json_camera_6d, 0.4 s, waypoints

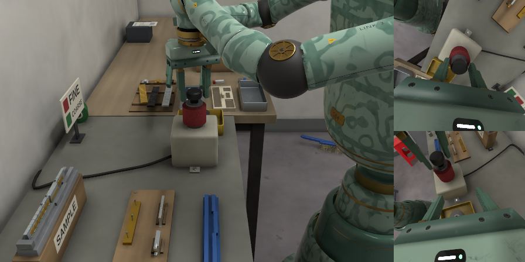R -30 -125 991, -9 93 -35, -99 -5 12, 76. L -6 -86 882, 2 87 48, -95 17 -26, 46. Base. Camera 528, -2 -87 -49
{"right": {"position": [-0.030, -0.125, 0.991], "rotation": [-0.096, -0.359, -0.928, -0.991, -0.049, 0.122], "gripper": 0.076}, "left": {"position": [-0.006, -0.086, 0.882], "rotation": [0.306, 0.455, -0.836, -0.952, 0.167, -0.258], "gripper": 0.046}, "base": [0.000, 0.000, 0.000]}

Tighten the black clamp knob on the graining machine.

{"right": {"position": [-0.030, -0.125, 0.991], "rotation": [-0.096, -0.359, -0.929, -0.991, -0.050, 0.121], "gripper": 0.076}, "left": {"position": [-0.005, -0.084, 0.882], "rotation": [0.919, 0.167, -0.356, -0.392, 0.457, -0.798], "gripper": 0.046}, "base": [0.000, 0.000, 0.000]}
